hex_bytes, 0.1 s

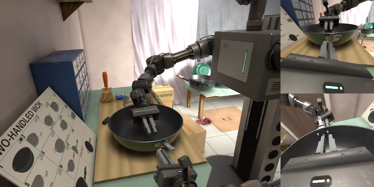R 27 379 562, 23 29 -93, -97 0 -24, 12. L 52 405 466, -31 -1 95, 92 26 31, 7. Base. Camera 475, -2 36 93, 100 5 0

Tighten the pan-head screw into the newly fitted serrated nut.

8078058637F080B7FCE447FD7FB81B7C980A753FFF800800800
